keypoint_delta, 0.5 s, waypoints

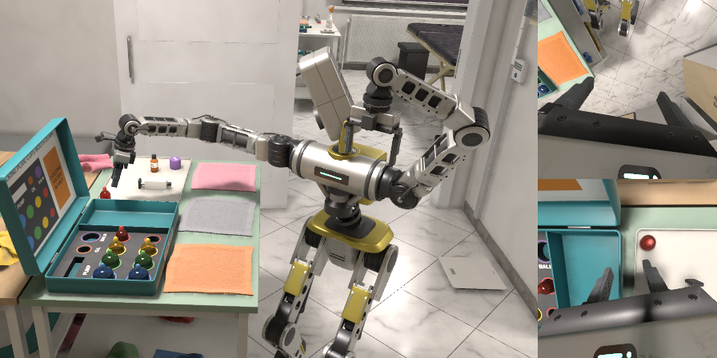R -494 835 1676, -29 95 -7, -24 0 97, 52. L 277 514 1236, 0 100 0, 82 0 -57, 110. Base. Camera 955, 2 43 90, 100 -5 0

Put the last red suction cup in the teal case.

R457514539484497504497497506 L500500500 B500500500
